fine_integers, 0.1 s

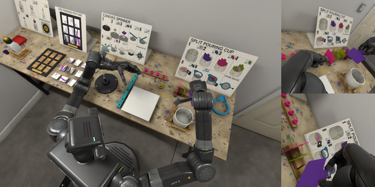R 658 -264 221, 32 -22 -92, 79 60 13, 12, tips 15 27 125, 15 63 125, 7 45 63, -10 43 56, -22 42 51. L 527 66 264, -18 -87 -46, -98 13 13, 96, tips 15 12 123, 21 -106 124, 4 -106 125, -13 -107 122, -28 -104 102. Camera 194 -228 899, 38 28 -88, 56 -83 -2
65800,-26375,22115,12534,24419,-727,1164,1487,2748,12460,1518,6333,12549,675,4491,6294,-1045,4252,5615,-2195,4185,5118,52689,6610,26356,14687,-15565,7412,9600,1501,1195,12310,2112,-10563,12425,397,-10616,12531,-1257,-10692,12154,-2815,-10435,10223

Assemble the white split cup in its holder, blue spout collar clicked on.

64198,-26644,22123,10335,25425,-373,0,1595,4025,12154,1739,5077,12166,672,4497,6292,-1062,4282,5587,-2155,4187,5130,52686,6617,26348,14689,-15565,7420,9600,1501,1194,12310,2112,-10562,12425,397,-10616,12531,-1257,-10691,12153,-2815,-10435,10223
